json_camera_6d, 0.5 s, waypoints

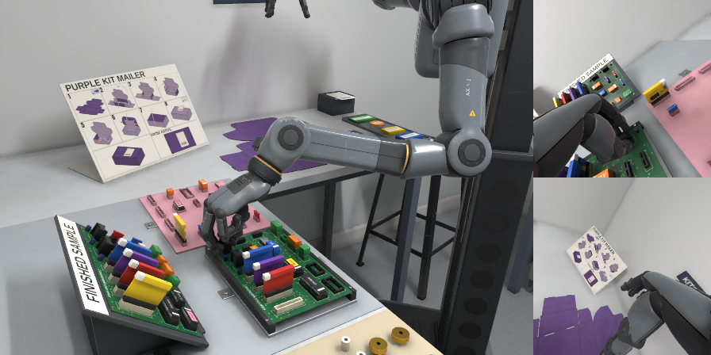R 64 -498 1378, 0 91 41, -96 -11 26, 96, tips 17 -13 122, 29 106 123, 6 107 125, -18 107 121. L -77 115 832, -9 91 40, 86 -13 50, 14, tips 16 -31 123, 25 -61 125, 6 -61 124, -13 -42 58. Base. Camera 1342, 0 -91 -41
{"right": {"position": [0.064, -0.498, 1.378], "rotation": [-0.280, 0.389, -0.878, -0.960, -0.114, 0.256], "gripper": 0.096, "thumb": [0.017, -0.013, 0.122], "index": [0.029, 0.106, 0.123], "middle": [0.006, 0.107, 0.125], "ring": [-0.018, 0.107, 0.121]}, "left": {"position": [-0.077, 0.115, 0.832], "rotation": [-0.507, -0.386, 0.771, 0.858, -0.134, 0.497], "gripper": 0.014, "thumb": [0.016, -0.031, 0.123], "index": [0.025, -0.061, 0.125], "middle": [0.006, -0.061, 0.124], "ring": [-0.013, -0.042, 0.058]}, "base": [0.000, 0.000, 0.000]}

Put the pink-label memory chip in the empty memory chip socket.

{"right": {"position": [0.064, -0.498, 1.378], "rotation": [-0.280, 0.389, -0.878, -0.960, -0.115, 0.256], "gripper": 0.096, "thumb": [0.017, -0.013, 0.122], "index": [0.029, 0.106, 0.124], "middle": [0.006, 0.107, 0.125], "ring": [-0.018, 0.107, 0.121]}, "left": {"position": [-0.077, 0.097, 0.824], "rotation": [-0.507, -0.386, 0.771, 0.857, -0.133, 0.497], "gripper": 0.015, "thumb": [0.016, -0.032, 0.123], "index": [0.025, -0.063, 0.125], "middle": [0.006, -0.062, 0.124], "ring": [-0.013, -0.041, 0.066]}, "base": [0.000, 0.000, 0.000]}
